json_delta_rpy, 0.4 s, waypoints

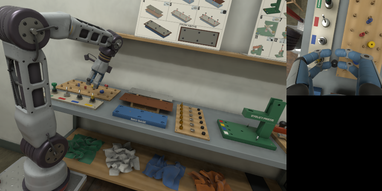R 594 -30 66, -6 32 -94, 98 19 0, 6, tips 18 -13 128, 18 10 128, -18 16 131, -18 -15 131. Base. Camera -173 -417 379, 92 14 -36, 21 -97 15

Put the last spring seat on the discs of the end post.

{"arm": {"position": {"x": -48.7, "y": 107.1, "z": 5.0}, "rotation": {"roll": 1.0, "pitch": 0.3, "yaw": 16.5}, "thumb": {"thumb_x": 0.0, "thumb_y": 0.6, "thumb_z": 0.2}, "index": {"index_x": 0.0, "index_y": 0.4, "index_z": 0.7}, "middle": {"middle_x": 0.0, "middle_y": -6.9, "middle_z": -3.3}, "ring": {"ring_x": 0.0, "ring_y": 7.0, "ring_z": -3.2}}, "base": {"forward": 0.0, "left": -0.3, "turn_left": 0.0}}
